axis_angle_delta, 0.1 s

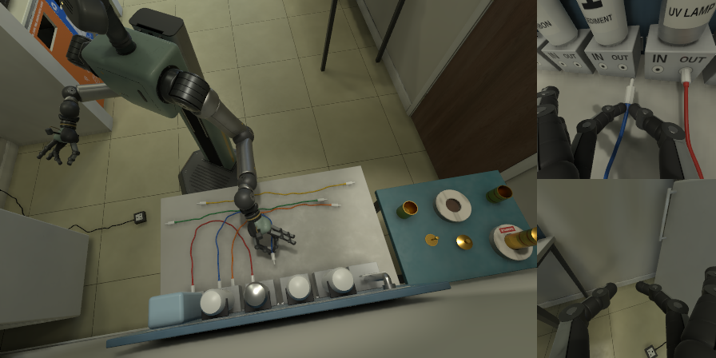R 438 -317 123, 88 32 -35, 34 -94 -1, 26, tips 0 -23 145, 23 102 129, 0 21 147, -23 103 129. L 389 677 73, 44 65 -62, 69 -69 -23, 2, tips 0 12 145, 23 -94 136, 0 -8 147, -23 -95 136. Base. Camera 515 786 1138, -34 -21 -92, -43 90 -5

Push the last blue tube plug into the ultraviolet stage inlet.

right position: 0.0 0.0 0.0; rotation: 0.65 -0.75 0.12 0.1; gripper: 2.7; thumb: 0.0 0.0 0.0; index: 0.0 0.0 0.0; middle: 0.0 0.0 0.0; ring: 0.0 0.0 0.0
left position: 2.7 -1.8 -1.6; rotation: -0.03 0.21 -0.98 7.2; gripper: 0.0; thumb: 0.0 -0.5 -0.2; index: 0.0 0.0 0.0; middle: 0.0 1.0 -0.4; ring: 0.0 -0.2 -0.2
base: 0.0 0.0 0.0
